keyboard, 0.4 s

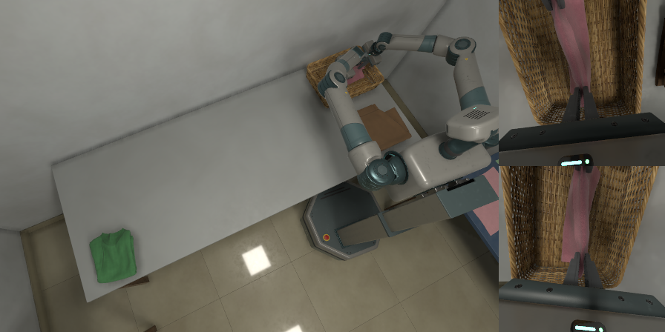R 704 1411 1148, -10 98 20, -41 -22 88, 12. L 546 1415 1050, -8 98 16, 42 18 -89, 9. Base. Camera 1519, 3 94 33, 100 -3 0

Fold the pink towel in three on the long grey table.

R> a5 f23 w11 i1 x5 L> a5 f21 w11 i1 x3
